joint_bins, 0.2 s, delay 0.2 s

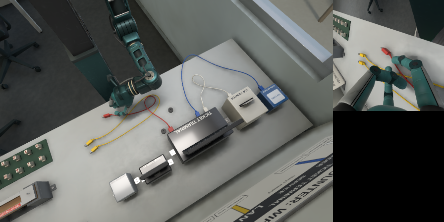R joints 93 3 88 -78 -98 -89, -132 -273 58, -60 12 -79, 77 -15 -61, 27, tips 0 29 107, 15 9 152, -16 9 152. Torso joints 735. Base. Camera -51 -677 798, 15 34 -93, 87 -49 -5

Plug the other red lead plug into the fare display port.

133 128 123 129 134 132 46 128 128 128 128 128 128 128 128 128 128 128 128 128
